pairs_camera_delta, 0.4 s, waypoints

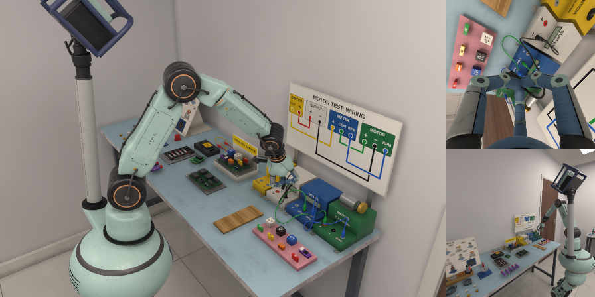R 229 125 1405, 28 64 71, 76 -60 24, 2, tips 0 -8 130, 8 3 133, -10 4 133. Base. Camera 998, -2 -88 -48

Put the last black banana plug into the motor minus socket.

position x=+91 y=+27 z=-56 rotation rx=+6.3 ry=+5.1 rz=-13.4 grip=-2 thumb thumb_x=+0 thumb_y=+3 thumb_z=-1 index index_x=-9 index_y=-4 index_z=-6 middle middle_x=+10 middle_y=-4 middle_z=-6 | base forward=+0 left=+0 turn_left=+0.0
